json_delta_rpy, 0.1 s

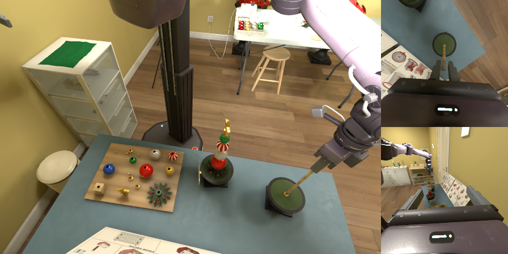R 528 -53 552, -17 98 -7, 98 17 10, 110. L 144 787 300, 0 0 -100, -95 33 0, 18. Base. Camera 560 669 765, -49 -40 -78, -65 76 1

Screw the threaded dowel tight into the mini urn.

{"left": {"grip": 0.06}}
